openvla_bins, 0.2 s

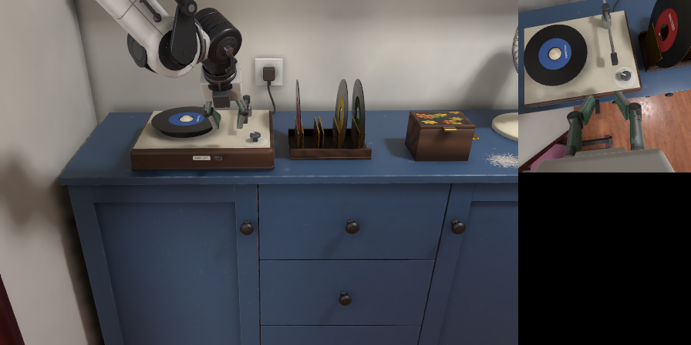R -69 -112 1051, 4 52 85, 100 -3 -3, 40. Base. Camera 538, -1 -88 -48

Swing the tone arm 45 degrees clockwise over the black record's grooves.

140 107 152 128 129 126 82 128 128 128
